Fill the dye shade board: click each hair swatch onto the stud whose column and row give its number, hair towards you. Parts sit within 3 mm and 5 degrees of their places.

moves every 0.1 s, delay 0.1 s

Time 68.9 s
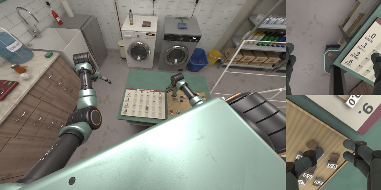C560 R570687364509599508461496592033t500474645i512525646m488524646e591614285 L422642352500600500591500542126t500575645i512426647m488426647e442597275 E476560

R560502494500541496500
R557503495501539495500
R551505496501535495500
R537505497501525497500
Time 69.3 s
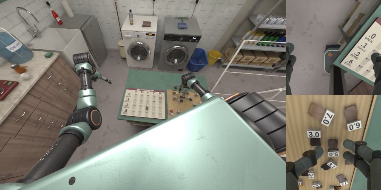C560 R594689362517599501514497599033t500474645i512525646m488524646e600607287 L422642352500600500591500542126t500575645i512426647m488426647e441597275 E476560

R524505498501516498500
R511503498501507498500
R502500498
hold
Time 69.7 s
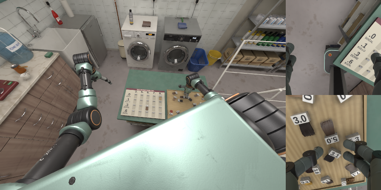C560 R601691362519598499528495596033t500474645i512525646m488524646e601606288 L422642352500600500591500542126t500575645i512426647m488426647e441597275 E476560

R499498498500500500500
hold
R500500499
R500506499
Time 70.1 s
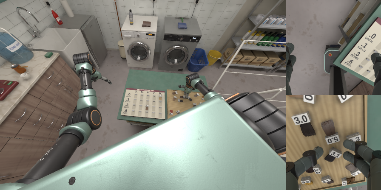C560 R601691362519598499528495596033t500474645i512525646m488524646e600606288 L422642352500600500591500542126t500575645i512426647m488426647e441597275 E476560

R500511499
R500514499
R499514499
R499511498
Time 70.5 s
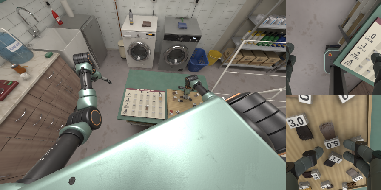C560 R601696362519598499528496596033t500474645i512525646m488524646e598608289 L422642352500600500591500542126t500575645i512426647m488426647e441597275 E476560

R499507499
hold
hold
hold
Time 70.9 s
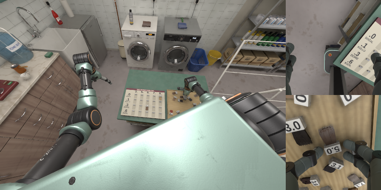C560 R601699362519598499528495596033t500474645i512525646m488524646e595609289 L422642352500600500591500542126t500575645i512426647m488426647e442597275 E476560

hold
hold
R501498498
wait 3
Rt500504500i500495500m500496500
hold
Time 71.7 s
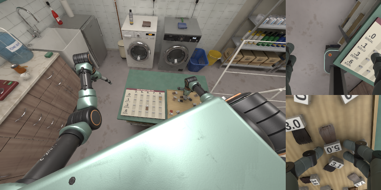C560 R601699362519598499528495596033t500474645i512525646m488524646e595609289 L422642352500600500591500542126t500575645i512426647m488426647e442597275 E476560

Rt500504500m500496500
Rt500504500i500496500m500496500
Rt500506498i500496499m500496499
Rt500514495i500489497m500490497
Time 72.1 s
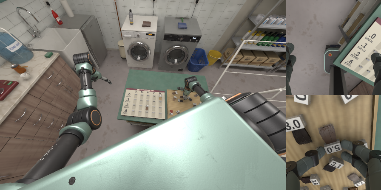C560 R601699362519598499528495596025t500478645i512520647m488520646e596609289 L422642352500600500591500542126t500575645i512426647m488426647e442597275 E476560

Rt500519492i500484494m500486495
Rt500515494i500485494m500490496
R499493499t500512496i500485495m500495499
R499484499t500508498i500486496m500501501
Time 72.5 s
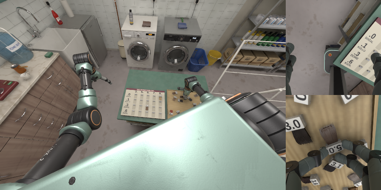C560 R601699362519598499528495596013t500484643i512522647m488508642e596609289 L422642352500600500591500542126t500575645i512426647m488426647e442597275 E476560

R497477499500499500500t500506498i500487496m500503502
R493477499500497500500t500505499i500488497m500504502
R482482500500492500500t500503499i500489497m500504501
R466487501500486500500t500502499i500490497m500504501
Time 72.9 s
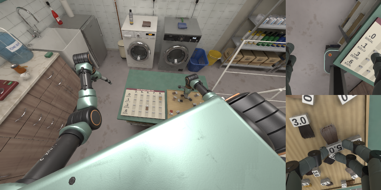C560 R599691362519598500525495597016t500483644i512522647m488510644e600607287 L422642352500600500591500542126t500575645i512426647m488426647e441597275 E476560

R450491502500479500500t500501500i500492498m500504501
R438493503500473500500i500493498
R431494504500470501500t500503499i500492498
R429495504500470501500t500505498
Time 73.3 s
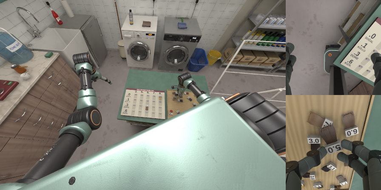C560 R578687364518598506493495600020t500480645i512520647m488514645e589615285 L422642352500600500591500542126t500575645i512426647m488426647e441597275 E476560

R429497504500470500500
R428498503500470500500i500492498
R430499502500470500500
R429500502500470500500t500505499i500491497m500499500
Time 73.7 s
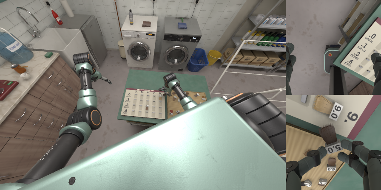C560 R549687366513598513452495588019t500481645i512520647m488514645e567623284 L422642352500600500591500542126t500575645i512426647m488426647e442597275 E476560

R428501502500470500500
R427502502500470500500
R431503501500471500500
R435504500500473501500i500493498
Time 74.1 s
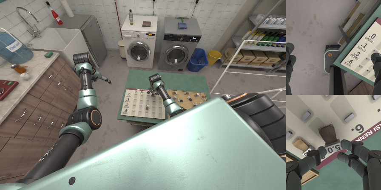C560 R519688367507598517420496560019t500480645i512520647m488514645e545623284 L422642352500600500591500542126t500575645i512426647m488426647e442597275 E476560

R447505499500478501500t500504498m500501500
R464505499500484500500t500504499
R480503499500491500500t500503499i500494498
Rt500504499i500493498
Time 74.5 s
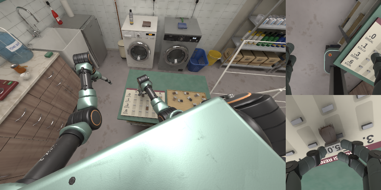C560 R500690367503598518406496535020t500480645i512520647m488514645e534621286 L422642352500600500591500542126t500575645i512426647m488426647e442597275 E476560

Rt500505499
hold
hold
hold
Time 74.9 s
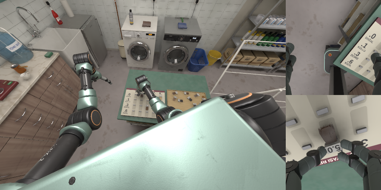C560 R498690367502598518406496534020t500480646i512520647m488515645e533621286 L422642352500600500591500542126t500575645i512426647m488426647e442597275 E476560

Ri500494498
Rt500504499m500501501
Rt500503499
hold
Ri500495499
R500500499t500503499
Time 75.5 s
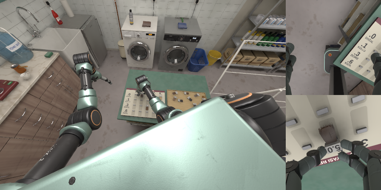C560 R499690367502598517406496534021t500480646i512520647m488516646e533621286 L422642352500600500591500542126t500575645i512426647m488426647e442597275 E476560

Rm500501500
R500503499500502500500t500502499
R501507500500503500500
R501509500
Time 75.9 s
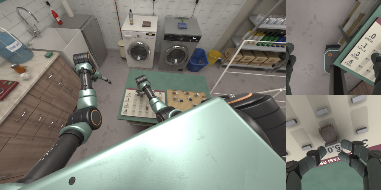C560 R499691367502598517406496535021t500480646i512520647m488516646e533621286 L422642352500600500591500542126t500575645i512426647m488426647e442597275 E476560

R500508500500501500500t500504499i500494498m500499500
R500507498t500505499
R500506498i500493498m500498499
hold
